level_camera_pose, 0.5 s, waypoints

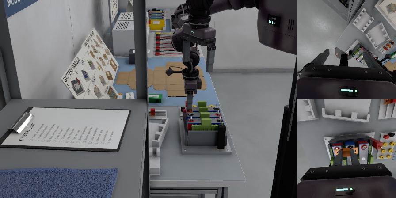R 160 663 1354, 0 100 0, 4 0 100, 24. L 153 392 1107, 0 100 0, -51 0 86, 110. Base. Camera 829, -1 42 91, 100 2 0
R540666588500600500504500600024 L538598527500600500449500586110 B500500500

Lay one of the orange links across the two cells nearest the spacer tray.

R542667586500600500505500600014
